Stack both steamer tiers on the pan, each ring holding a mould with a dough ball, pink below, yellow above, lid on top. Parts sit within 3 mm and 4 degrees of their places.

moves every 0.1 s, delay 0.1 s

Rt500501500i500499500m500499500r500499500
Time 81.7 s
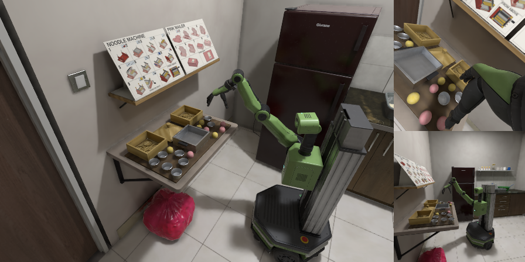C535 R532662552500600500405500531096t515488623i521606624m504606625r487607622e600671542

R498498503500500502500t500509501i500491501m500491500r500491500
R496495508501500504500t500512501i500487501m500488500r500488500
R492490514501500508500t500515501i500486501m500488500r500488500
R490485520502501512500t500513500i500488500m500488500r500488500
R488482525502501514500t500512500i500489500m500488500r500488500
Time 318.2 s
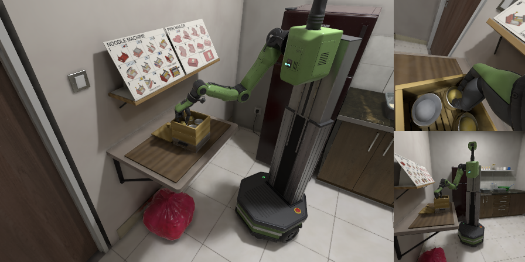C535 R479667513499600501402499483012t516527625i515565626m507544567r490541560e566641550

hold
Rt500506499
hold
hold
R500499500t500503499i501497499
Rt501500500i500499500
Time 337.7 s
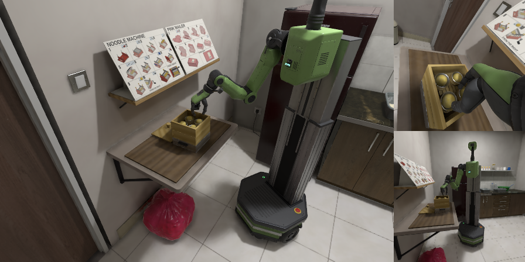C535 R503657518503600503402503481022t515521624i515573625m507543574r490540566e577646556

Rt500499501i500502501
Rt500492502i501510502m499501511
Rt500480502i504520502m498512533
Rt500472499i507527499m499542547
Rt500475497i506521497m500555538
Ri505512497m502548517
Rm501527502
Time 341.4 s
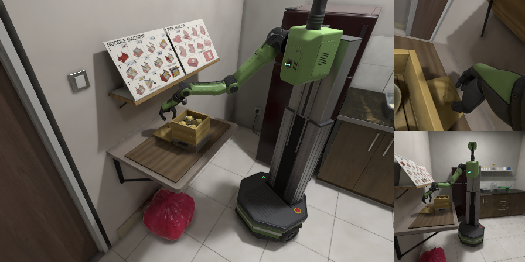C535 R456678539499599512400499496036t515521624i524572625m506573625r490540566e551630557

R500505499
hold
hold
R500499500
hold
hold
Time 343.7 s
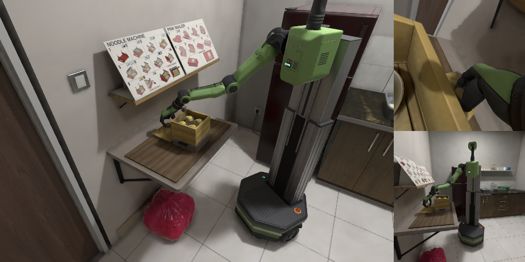C535 R455689539500599510400500495024t515526624i524565625m506566625r490540566e550629555

Rt500499500i500495500m500501500
Rt500503499i500499499m500499499
Rt501510498i499497499m500496498r500500498
Rt501516496i499495498m500492497r500500497
Rt501511497m500494498r500500497
Rt501511497i499494498m500494498r500500497
Rr500500497
Rr500500497
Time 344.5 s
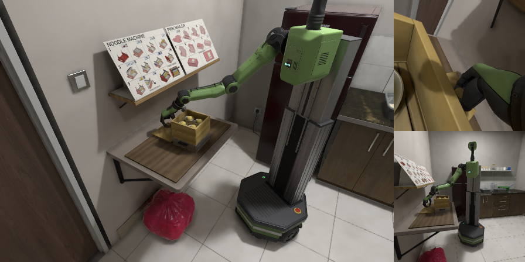C535 R455689539500599510400500495019t515529624i524562625m506563625r490540563e550629555

Rr500500497
hold
Rr500501497
R500498499
hold
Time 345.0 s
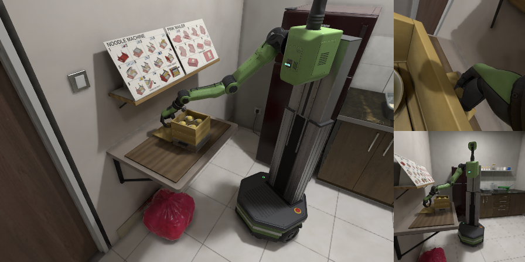C535 R455689539500599510400500495019t515529624i524562625m507563625r490541558e550629555

R500498499r500501499
hold
hold
R500495500t501512497r500501499
R500490500
R500488500
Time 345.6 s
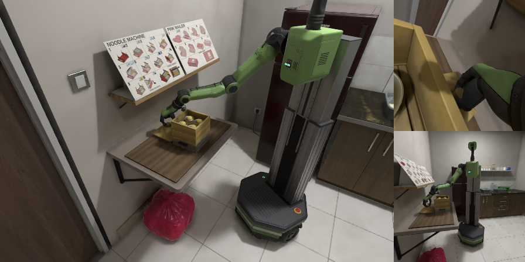C535 R455688539499599510400500495019t515529624i524562625m507563625r490543556e550629555

R501489501
R502491510502501500500t501513497i499493499m499493498
R504494521503502500500t501515496i499493498m499492497
R508494534505503501500i499492498
R512493544507503500500t501516495i499491497m500491496
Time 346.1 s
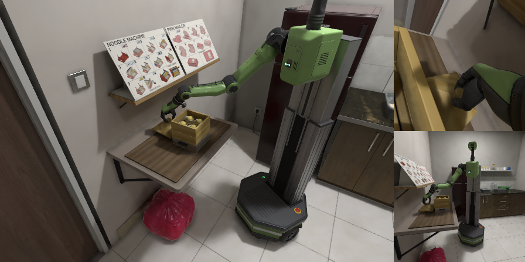C535 R456683545499599514400500498018t515529624i524562625m506563625r490543556e551630558

R518492549509503499500m500491497
R524491548510503498500
R531492543511502496500
R536492539512501495500
R541492532512499494500
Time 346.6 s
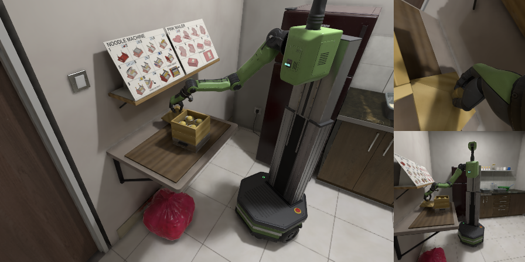C535 R469679570504595532400503503018t515529624i524562625m506562625r490543556e560634576

R545490524512499493500
R546488513510498492500
R544485503508497493500
R539479493505497495500
R534473484503496498500
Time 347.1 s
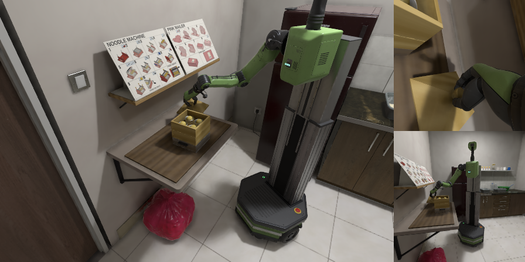C535 R493672579512586549401514500018t515529624i524562625m506562626r490543556e573635592

R525466475499496501500
R517460470496496504500
R510456467494496508500
R505454467493496510500
R501452469492496512500
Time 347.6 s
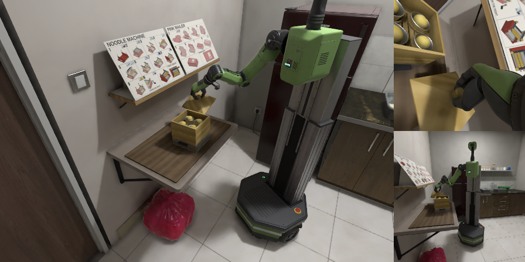C535 R503652565501589545400505492018t515529624i524562625m506562626r490543556e576635593

R500452471491496513500
R500452474491496513500
R500454477491497513500
R500463483493498511500
R500474488495498508500
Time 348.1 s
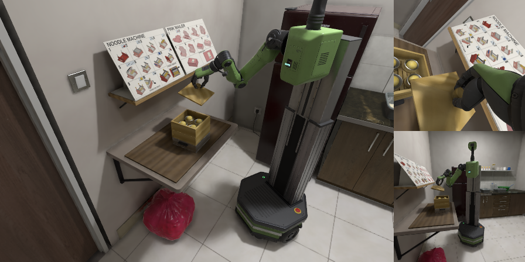C535 R502627551476592529403479487017t515530624i524561625m506562626r490543556e569635587

R500487494
hold
R500499500500500500500
hold
hold
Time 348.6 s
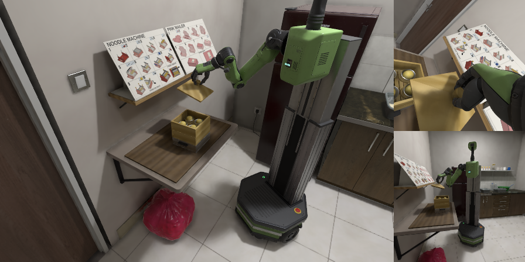C535 R502622548471592526404474486017t515530624i524562625m506562626r490543556e566634585

hold
hold
R501500500
hold
hold
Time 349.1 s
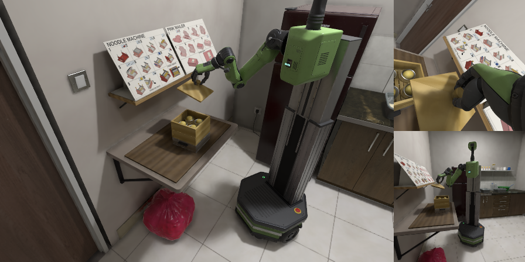C535 R502622548471592526404474486017t515530624i524562625m506562626r490543556e566634585

hold
B500500505
B500500519
B500500538
Rm500491496 B500500550
B500500552
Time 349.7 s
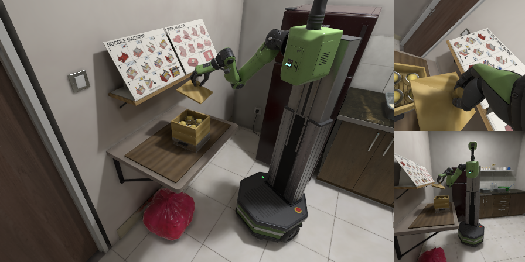C535 R501622541470592524405474481017t515530624i524562625m506562625r490543556e563634581

R500499499 B500500542
B500500525
hold
R501499502
hold
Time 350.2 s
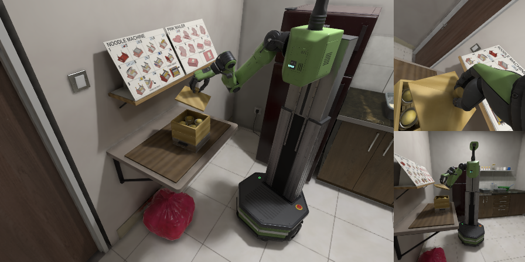C535 R500622522467592520409474469016t515530623i525562625m506561625r490543556e556634570

hold
hold
hold
Rt503515496i497491497
hold
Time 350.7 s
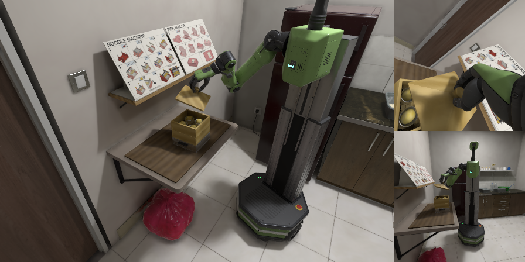C535 R500622523467592521409474469016t515530623i525562625m506561625r490543556e557634571

hold
R497505498499502498500
R492511497498504495500
R487519495497507492500
R483525493496509490500
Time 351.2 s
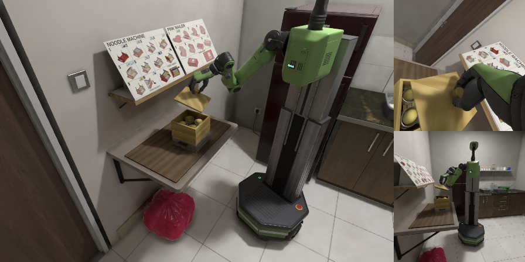C535 R498625522471593520407477472017t516530624i524562625m506561625r490543556e557635569

R481528492496509489500
R482527493496509489500t500515496
R486521495497508492500
R491514496498505495500
R496506498499502498500
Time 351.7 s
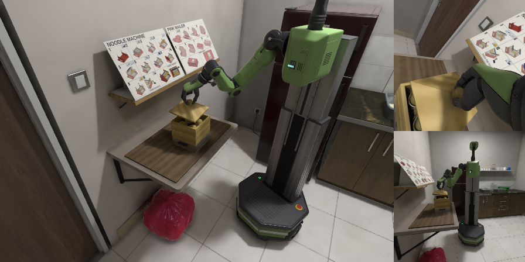C535 R490639518493598516401494489017t516530624i524562625m506561625r490543556e555636560

hold
R501499500500500500500
hold
R500499500
hold
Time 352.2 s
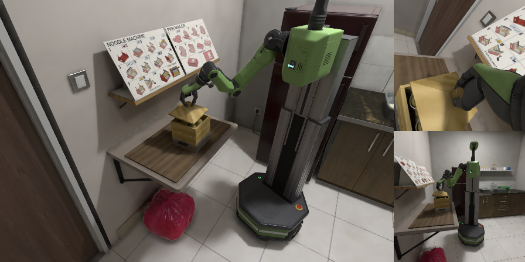C535 R489641518495599516400497491017t516530624i524562625m506561625r490543556e555636559

hold
hold
R501493496499499501500
R502487491498498502500
R502484488497498502500
R502486489498498502500
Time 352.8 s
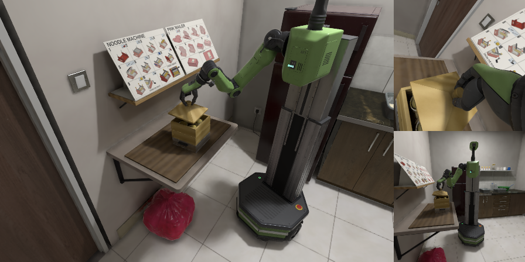C535 R489639516494599514401495490017t516530624i524562625m506561625r490543556e554636557

R501491493499498501500
hold
R500499500
hold
hold
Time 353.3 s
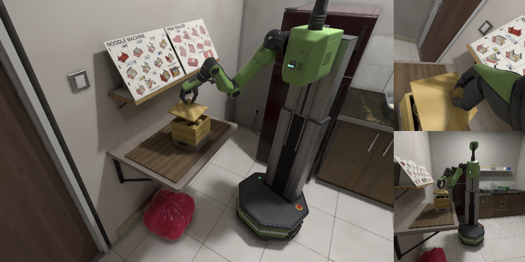C535 R489635513492599512401493488017t515530624i524562625m506561625r490543556e553636554

B500500499
B500500490
B500500477
R501499501 B500500471
B500500479
hold
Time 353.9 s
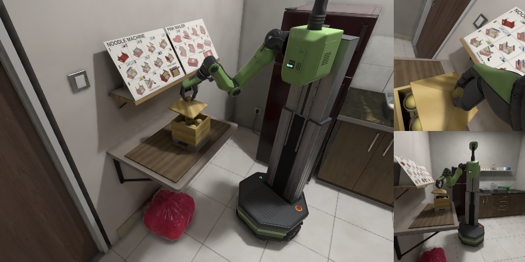C535 R489635523493599513400493494017t515530624i524562625m506561625r490543556e555635559

hold
hold
hold
hold
hold
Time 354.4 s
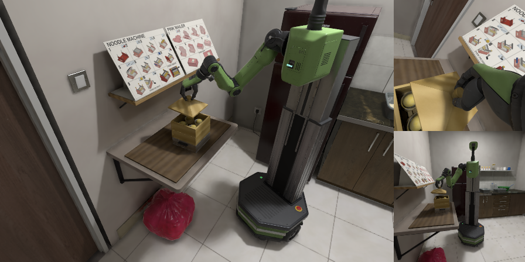C535 R489635523493599513400493494017t515530624i524562625m506561625r490543556e556636560

R500505495500499499500
R500511490499498497500
R500514488499498496500
R500512489499498497500
R500507494
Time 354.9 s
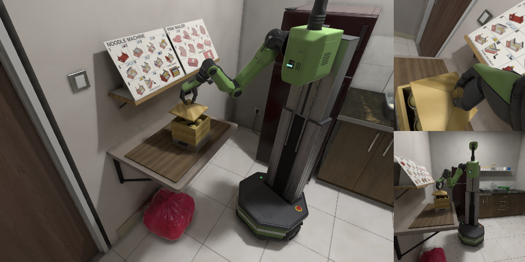C535 R489640520497599511400498492017t515530624i524562625m506561625r490543556e557637557

hold
R501500500500500500500
hold
hold
hold
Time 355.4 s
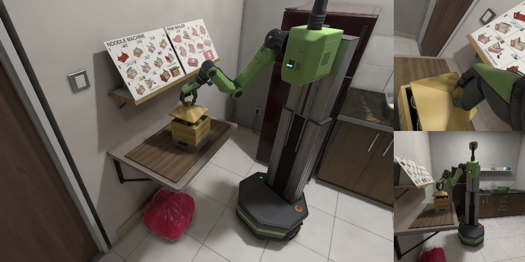C535 R489641519497599511400498491017t515530624i524562625m506561625r490543556e557637556

R504500498498501502500
R507501496495501504500
R509501496494501504500
R508501496495501504500t500515496i499491498m499492496
R505504497496501502500
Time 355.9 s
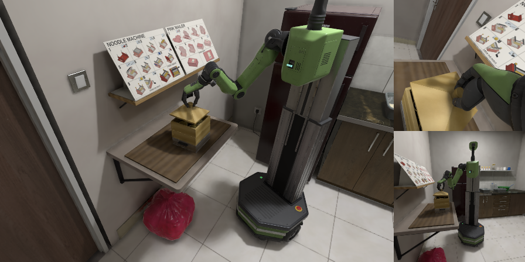C535 R491642517493600504400493493017t515530624i524562625m506561625r490543556e561639558

R502506499498500501500
R501507500
R501507500
R502505500
R502503500
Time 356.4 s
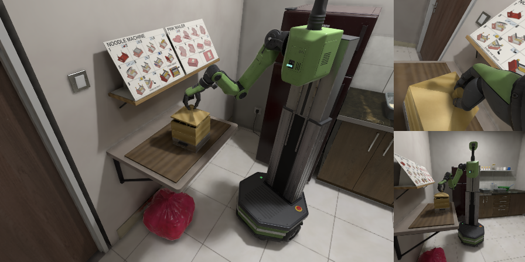C535 R492646517491600502401491493017t514530624i524561626m505561625r490543556e564641561

R501502500500500499500
hold
R499500499500500499500
R499500499501500499500
R499500499501500499500
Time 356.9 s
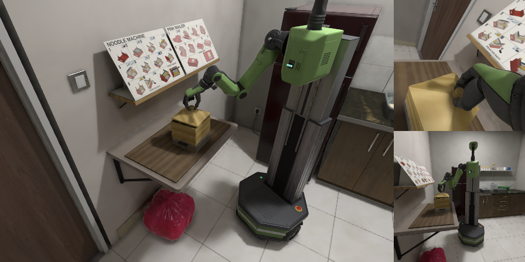C535 R492647517493600502400493493016t514530624i524561626m505561625r490543556e565641560

R500499500501500499500
R500499500501500499500
R499500499501500499500
R499500499501500498500
hold
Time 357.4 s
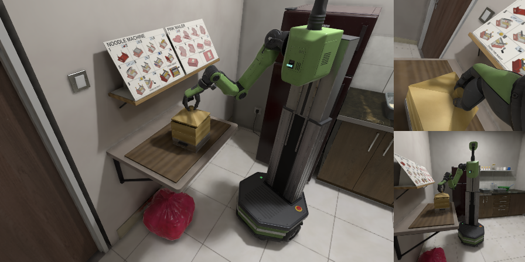C535 R492647516495600504400496493016t514530624i524561626m505561625r490543556e564641559

R499499500500500499500t503515496i498491497
R499499500501500499500
R499499499501500498500
hold
R500500499501500499500
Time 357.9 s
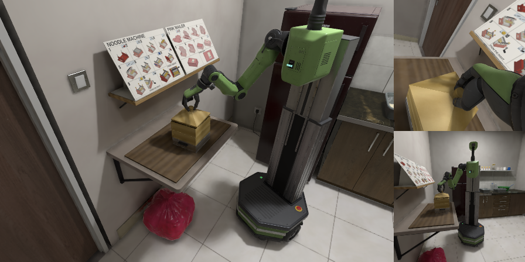C535 R492647516498600505400499493016t515530624i524561626m505560625r490543556e562640557

R500500500501500499500
R499500500501500499500
R499500500501500499500
hold
hold
